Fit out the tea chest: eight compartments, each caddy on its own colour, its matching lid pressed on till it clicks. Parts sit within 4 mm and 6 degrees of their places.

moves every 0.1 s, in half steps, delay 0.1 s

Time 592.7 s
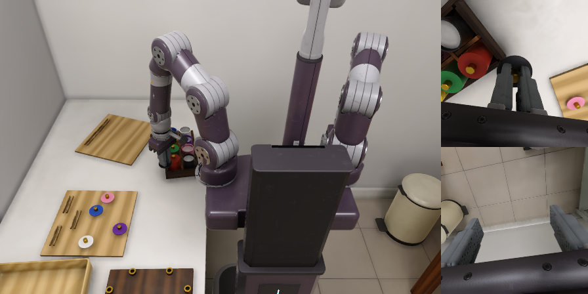C542 R611743509500600501400500501094e603620486 L449739496499600499440498420012e464617477

L578488570
L568490560
L552492544
L532494527
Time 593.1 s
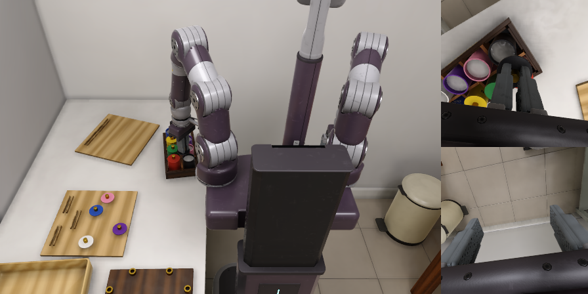C542 R611743509500600501400500501094e603620486 L466737511499600499440499420012e478616485

L515496513
L505498503
hold
hold
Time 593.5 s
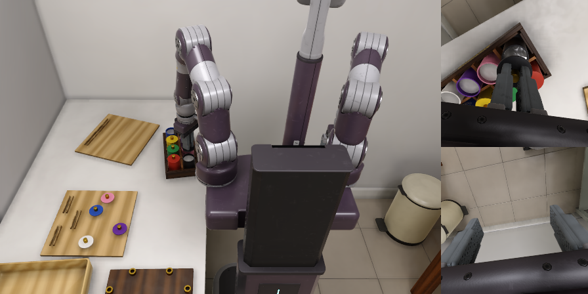C542 R611743509500600501400500501094e603620486 L468737513500600500440500420012e479616486

hold
L500512497
L500526497
L500538497
L501542498
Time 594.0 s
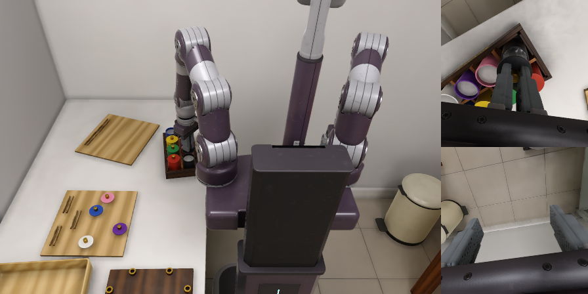C542 R611743509500600501400500501094e603620486 L468740513500600500440500420012e478618488

L501536498
L501526498502500501500
L500520497
L500520497
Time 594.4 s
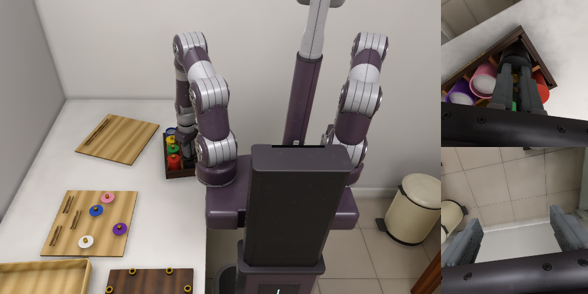C542 R611743509500600501400500501094e603620486 L468748513500600500440500420012e475625494

L501520498
L501522498
L500524497
L500522497
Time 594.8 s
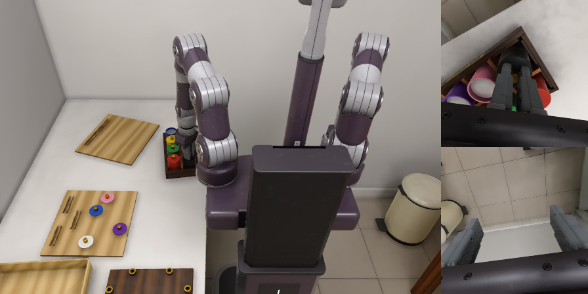C542 R611743508500600501400500501094e603620486 L468749513500600500440500420012e475626495

L500512497
L500500497
L500490497
L500484497
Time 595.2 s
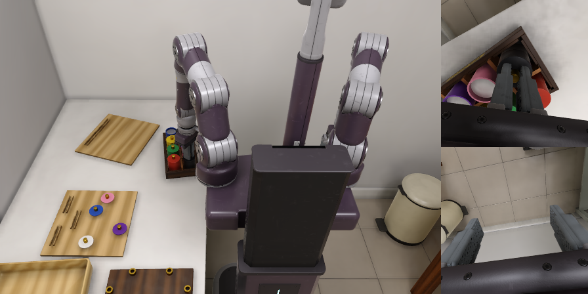C542 R611743509500600501400500501094e603620486 L468749513500600500440500420012e475625494

L501484498
hold
hold
L498498499
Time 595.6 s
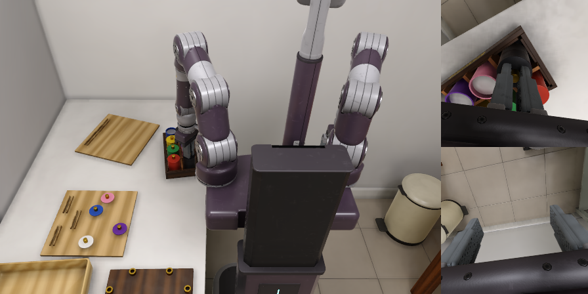C542 R611743509500600501400500501094e603620486 L468747513500600500440500420012e476624493

hold
L500504497
L501510498
L501508498
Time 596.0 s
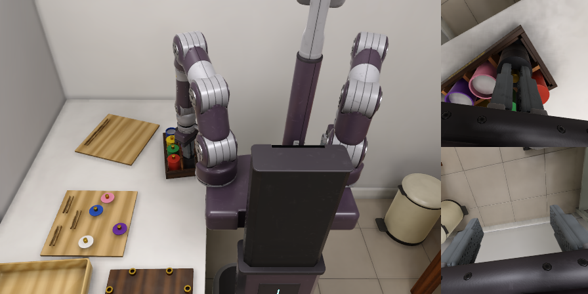C542 R611743509500600501400500501094e603620486 L468748513500600500440500420012e476624493

L500504500500500500512
hold
hold
hold
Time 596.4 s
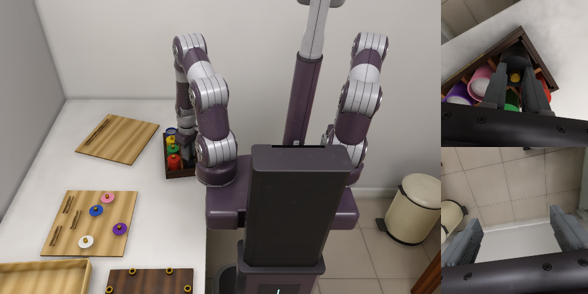C542 R611743509500600501400500501094e603620486 L468749513500600500440500420024e475625494

L500496497
L500482497
L496468495
L477462484
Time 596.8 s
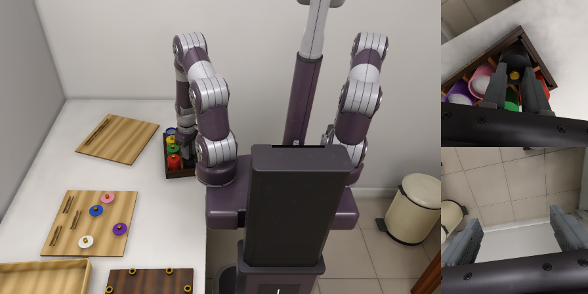C542 R611743509500600501400500501094e603620486 L468746513500600500440500420024e476623492

L452466471
L430482460
L414498452
L408508447
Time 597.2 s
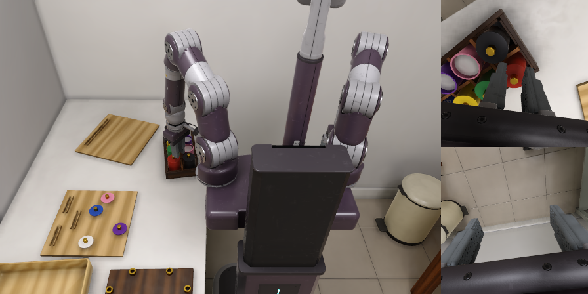C542 R611743509500600501400500501094e603620486 L457741507500600500440500420024e471619486

L408512447
L408514447
L408514447
L408512447
